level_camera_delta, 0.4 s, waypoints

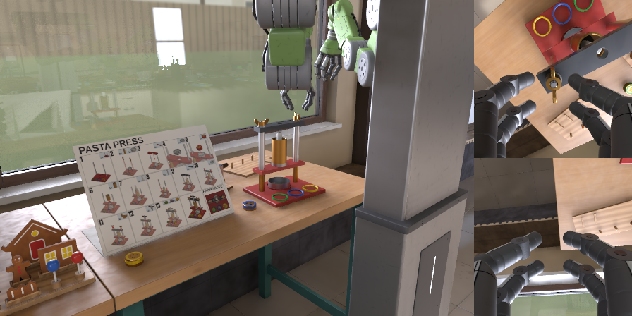R 365 125 1583, -13 97 20, -83 0 -55, 22, tips 18 -19 146, 18 19 147, -18 19 147, -18 -19 147. L 211 205 1337, 1 100 -1, -100 1 -5, 36, tips 19 23 147, 18 -28 149, -18 -28 149, -18 28 149. Base. Camera 509, -1 28 96, 100 2 0

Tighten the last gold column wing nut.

R500500500500498500501i500500500m500500500r500499500 L500501501500500500495t500499500i500505498m500505497r500495498 B501500500
